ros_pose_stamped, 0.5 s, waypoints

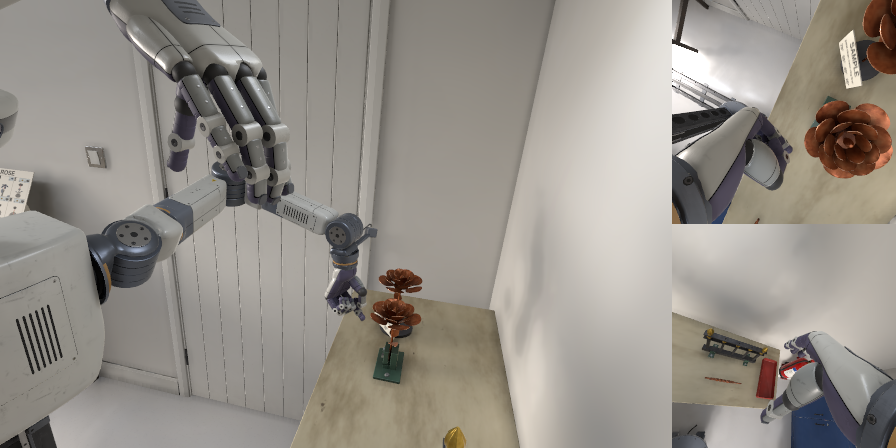R 483 77 1526, 0 0 -100, 100 0 0, 96, tips 15 -12 123, 21 106 124, 4 106 125, -13 107 122, -28 104 102. L 375 598 1032, 66 -13 -74, 73 -13 67, 0, tips 21 -44 80, 18 -47 124, 6 -44 74, -10 -40 66, -22 -39 60. Base. Camera 736 -167 1620, -46 80 -38, 86 51 4
right_pose: {position: {x: 0.4833, y: 0.0771, z: 1.5259}, orientation: {x: -0.707, y: -0.707, z: 0.001, w: 0.000}}
right_gripper: {position: 0.0960}
right_thumb: {thumb_x: 0.0149, thumb_y: -0.0120, thumb_z: 0.1231}
right_index: {index_x: 0.0211, index_y: 0.1057, index_z: 0.1242}
right_middle: {middle_x: 0.0039, middle_y: 0.1063, middle_z: 0.1253}
right_ring: {ring_x: -0.0126, ring_y: 0.1067, ring_z: 0.1216}
right_little: {little_x: -0.0281, little_y: 0.1044, little_z: 0.1022}
left_pose: {position: {x: 0.3747, y: 0.5981, z: 1.0317}, orientation: {x: 0.717, y: 0.595, z: 0.230, w: 0.279}}
left_gripper: {position: 0.0000}
left_thumb: {thumb_x: 0.0211, thumb_y: -0.0439, thumb_z: 0.0803}
left_index: {index_x: 0.0176, index_y: -0.0474, index_z: 0.1244}
left_middle: {middle_x: 0.0060, middle_y: -0.0436, middle_z: 0.0744}
left_ring: {ring_x: -0.0101, ring_y: -0.0404, ring_z: 0.0659}
left_little: {little_x: -0.0222, little_y: -0.0393, little_z: 0.0597}
base: {forward: 0.0000, left: 0.0000, turn_left: 0.000}

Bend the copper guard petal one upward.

right_pose: {position: {x: 0.4829, y: 0.0761, z: 1.5262}, orientation: {x: -0.707, y: -0.707, z: 0.000, w: 0.000}}
left_pose: {position: {x: 0.3604, y: 0.5542, z: 1.1487}, orientation: {x: 0.729, y: 0.602, z: 0.205, w: 0.253}}
left_thumb: {thumb_x: 0.0210, thumb_y: -0.0445, thumb_z: 0.0807}
left_index: {index_x: 0.0175, index_y: -0.0479, index_z: 0.1248}
left_middle: {middle_x: 0.0061, middle_y: -0.0434, middle_z: 0.0747}
left_ring: {ring_x: -0.0101, ring_y: -0.0404, ring_z: 0.0658}
left_little: {little_x: -0.0221, little_y: -0.0393, little_z: 0.0596}
base: {forward: -0.0001, left: -0.0001, turn_left: 0.000}
